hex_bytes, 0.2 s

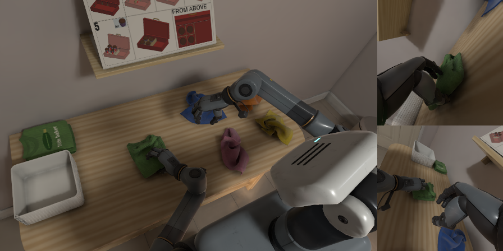R 139 753 567, -1 100 -1, -99 -1 13, 35, tips 17 21 123, 26 72 125, 6 72 125, -15 72 121. L -35 953 482, -55 82 16, 47 47 -75, 57, tips 17 -11 124, 27 -85 125, 6 -85 125, -16 -82 121. Base. Camera 1757, 8 81 58, 100 -10 0

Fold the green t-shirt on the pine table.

800800800800800800A368008008008008008008008008008008008008047DD813800800800D418176D97B27F18B57E88008697F27FF828800800800800
